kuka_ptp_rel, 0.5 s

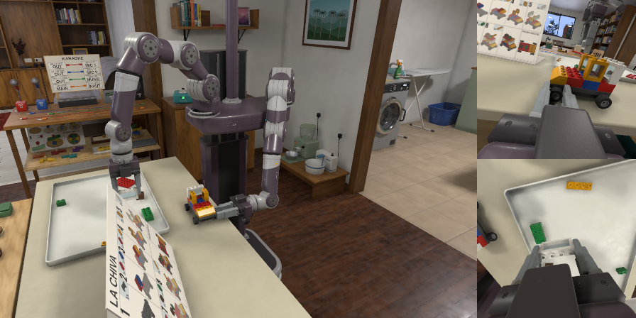R joints 68 38 28 95 -1 19 -65, 203 -544 124, 0 -1 -100, -3 -100 1, 63. L joints -40 98 45 17 -53 -78 15, 326 -259 22, -1 -100 1, -100 1 -1, 27. Torso joints 791. Base. Camera 1192 -638 662, -80 43 -41, 47 88 1

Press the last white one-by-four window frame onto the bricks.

R: PTP_REL {A1 -20.84, A2 -12.64, A3 6.30, A4 17.07, A5 0.03, A6 -10.73, A7 20.81}
R: GRIP(52.9)
L: PTP_REL {A1 -0.04, A2 0.03, A3 -0.05, A4 -0.01, A5 0.03, A6 0.06, A7 0.02}
L: GRIP(0.0)
